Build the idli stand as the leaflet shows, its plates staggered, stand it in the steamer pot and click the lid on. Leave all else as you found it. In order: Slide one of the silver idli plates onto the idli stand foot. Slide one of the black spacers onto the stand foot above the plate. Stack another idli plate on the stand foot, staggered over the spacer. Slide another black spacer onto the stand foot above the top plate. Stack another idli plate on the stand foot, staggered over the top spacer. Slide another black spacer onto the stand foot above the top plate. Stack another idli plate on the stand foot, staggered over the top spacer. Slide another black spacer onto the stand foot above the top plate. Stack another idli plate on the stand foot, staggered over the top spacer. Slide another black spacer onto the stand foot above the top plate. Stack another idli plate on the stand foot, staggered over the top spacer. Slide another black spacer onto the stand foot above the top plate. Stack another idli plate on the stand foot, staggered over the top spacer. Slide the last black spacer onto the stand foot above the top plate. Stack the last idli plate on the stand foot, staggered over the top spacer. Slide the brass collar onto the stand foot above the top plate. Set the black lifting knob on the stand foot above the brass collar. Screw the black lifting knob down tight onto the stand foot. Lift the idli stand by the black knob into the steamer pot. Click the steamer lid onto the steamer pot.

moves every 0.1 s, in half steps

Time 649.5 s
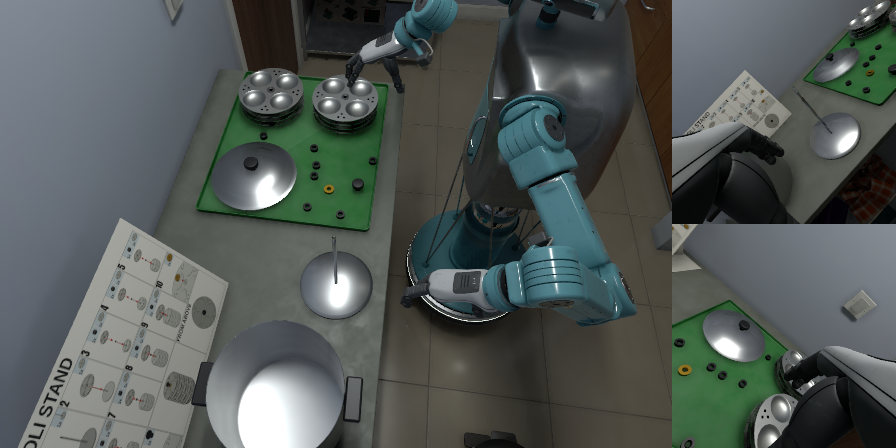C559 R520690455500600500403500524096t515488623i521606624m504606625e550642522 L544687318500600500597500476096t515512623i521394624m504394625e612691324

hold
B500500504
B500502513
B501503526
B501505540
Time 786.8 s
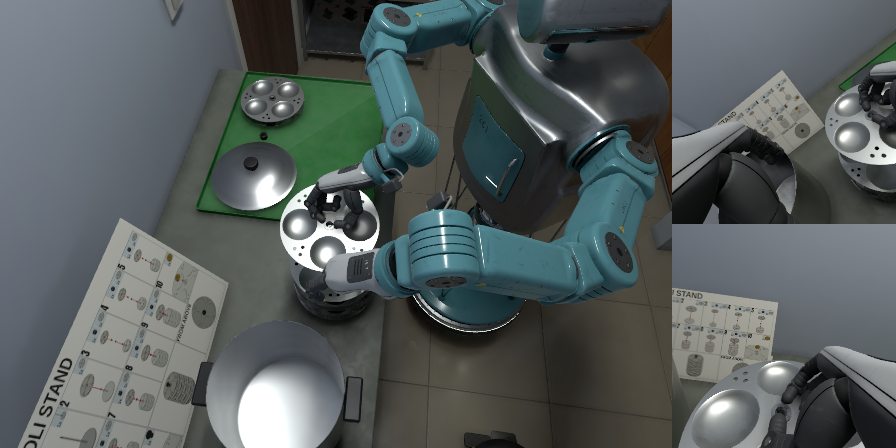C559 R495686356479584450408500539008t518531607i518561608m507545563e525649443 L507658313512599508599489490096t515512623i521394624m504394625e584645317

hold
R500500500
R498500501
hold
R500500500
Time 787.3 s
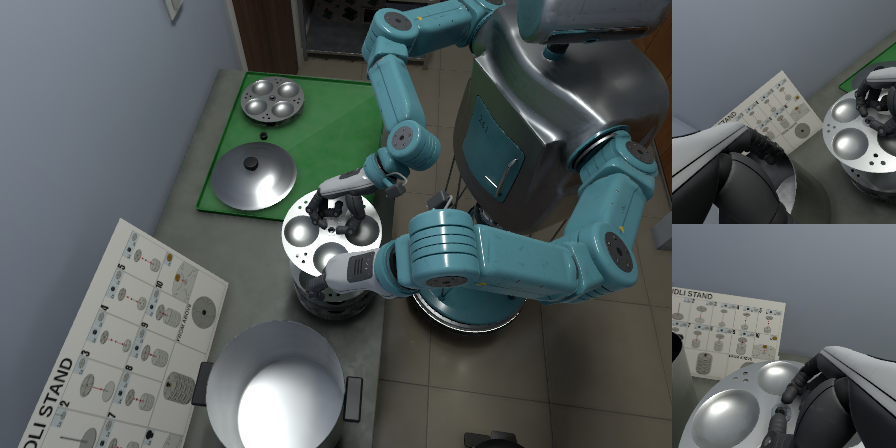C559 R495687354480584449407500537008t518531607i518561608m507545563e525650442 L507658313512599508599489490096t515512623i521394624m504394625e584645317

R501504502500498500500
R501510502500496500500
R499520503500496500500
R498524501
R500526500
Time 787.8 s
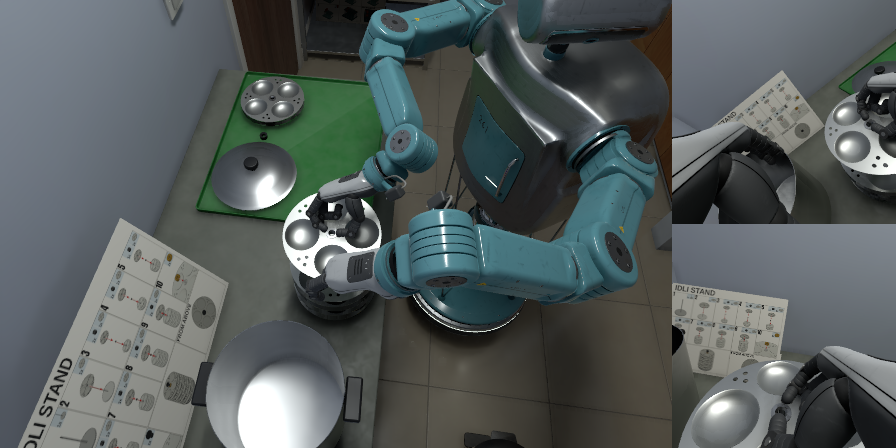C559 R495690354481584449406500535008t518531607i518561608m507545563e523652443 L507658313512599508599489490096t515512623i521394624m504394625e584645317

R501528502e492528501
R499536503e490538497
R498544501e493534499
R498558501e494534500
R498564501e494546496
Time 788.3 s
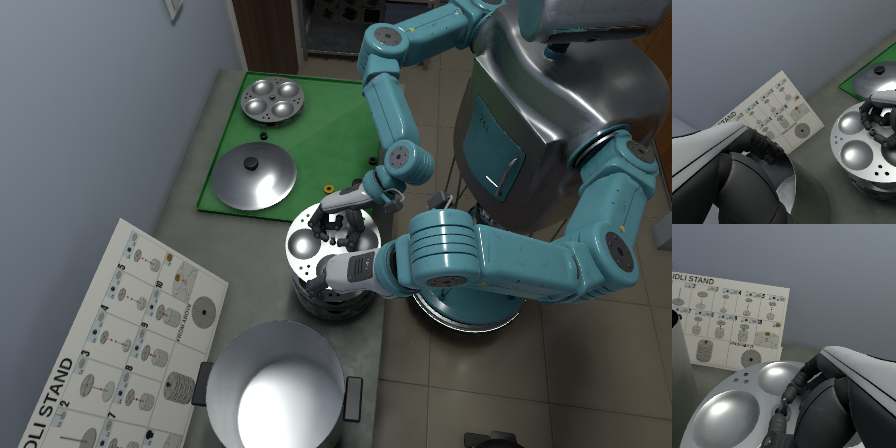C559 R496701355481584449406500535008t518531607i518561608m507545563e522660443 L507658313512599508599489490096t515512623i521394624m504394625e585645317

R498560501e495552498
R500550500e497540499
R500528500e499520498
R500510500
hold
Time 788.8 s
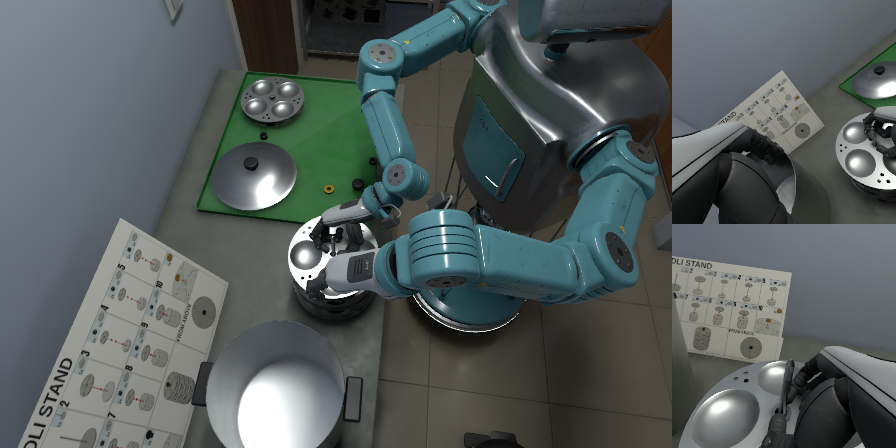C559 R495711355481584449406500535008t518531607i518561608m507545563e521668443 L507658313512599508599489490096t515512623i521394624m504394625e585645317

hold
Rt500505498i501495498
Rt500502499i500498499
R500498500t500499500i500501500
Rt500498500
